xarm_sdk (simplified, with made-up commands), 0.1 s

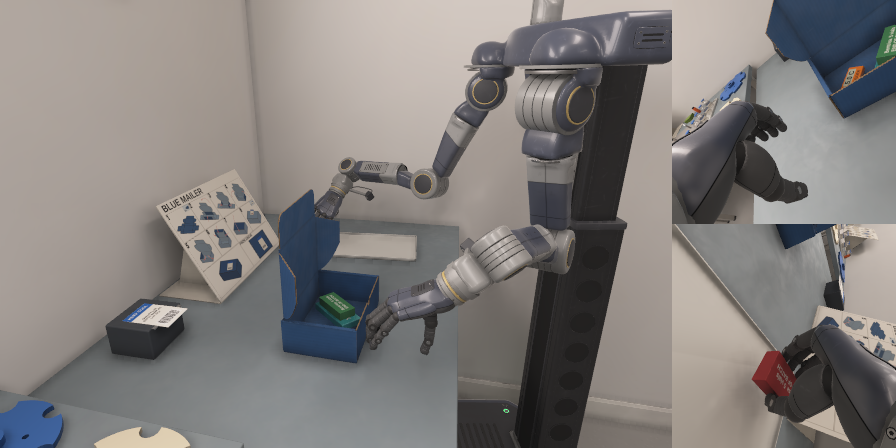R 561 -338 862, 46 -10 -88, 20 98 -1, 38, tips 16 19 124, 21 72 126, 4 72 126, -12 67 122, -27 68 109. L 359 369 928, 17 -2 -98, -98 14 -18, 72, tips 15 -3 125, 21 -90 126, 4 -91 125, -13 -92 121, -27 -93 108. Base. Camera 432 1014 1388, 5 -94 -35, -100 -4 -3
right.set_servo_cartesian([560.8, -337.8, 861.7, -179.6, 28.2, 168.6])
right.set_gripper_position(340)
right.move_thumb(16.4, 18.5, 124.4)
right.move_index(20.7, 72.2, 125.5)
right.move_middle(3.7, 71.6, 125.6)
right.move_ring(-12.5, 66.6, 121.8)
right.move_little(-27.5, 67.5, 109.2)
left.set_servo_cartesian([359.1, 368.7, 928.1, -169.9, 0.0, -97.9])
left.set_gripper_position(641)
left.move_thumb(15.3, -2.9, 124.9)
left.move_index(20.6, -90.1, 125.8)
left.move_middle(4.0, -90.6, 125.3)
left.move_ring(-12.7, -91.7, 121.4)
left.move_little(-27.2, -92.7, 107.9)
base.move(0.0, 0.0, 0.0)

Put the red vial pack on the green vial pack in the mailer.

right.set_servo_cartesian([533.1, -304.7, 878.1, -179.6, 28.2, 156.6])
right.set_gripper_position(207)
right.move_thumb(16.6, 37.2, 120.5)
right.move_index(20.7, 62.4, 123.5)
right.move_middle(4.0, 64.1, 123.6)
right.move_ring(-12.2, 64.2, 120.9)
right.move_little(-27.4, 68.1, 109.2)
left.set_servo_cartesian([358.7, 369.1, 928.1, -169.9, 0.0, -97.9])
left.set_gripper_position(640)
left.move_thumb(15.4, -2.4, 125.0)
left.move_index(20.6, -90.3, 125.8)
left.move_middle(3.7, -91.0, 125.3)
left.move_ring(-12.7, -91.6, 121.4)
left.move_little(-27.3, -92.9, 108.3)
base.move(-0.1, 0.1, 0.0)
